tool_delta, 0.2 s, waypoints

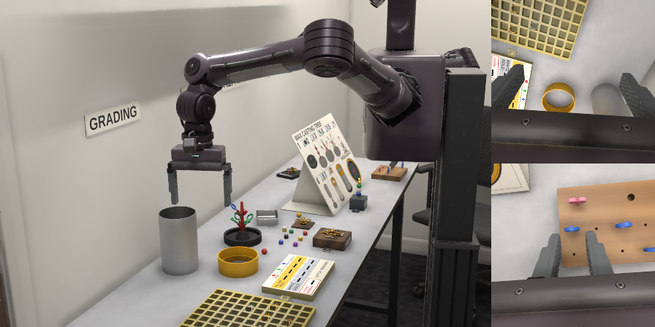R 566 628 2190, -45 86 22, 45 0 89, 28. L -109 423 1218, 0 100 0, -98 1 20, 110. Base. Camera 696, -1 27 96, 100 2 0

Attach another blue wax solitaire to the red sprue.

R501500510 L500500500 B500500500
